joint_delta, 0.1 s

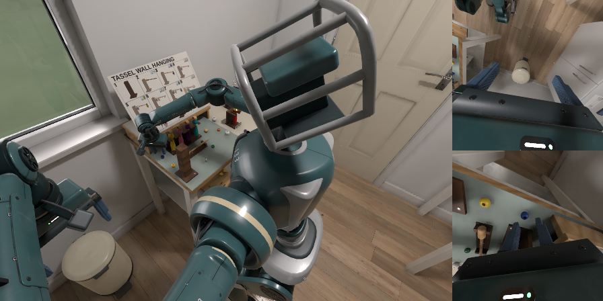R joints 96 2 -113 61 -87 80 -59, 565 -43 48, 12 -23 -97, 89 46 0, 33. L joints 21 121 3 115 128 -99 24, 288 391 318, 0 0 -100, 0 100 0, 110. Torso joints 334. Base. Camera -30 388 724, 35 -62 -70, -86 -51 3

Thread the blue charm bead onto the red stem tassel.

R495500498498499498509500 L499500500500500500500500 B500500500
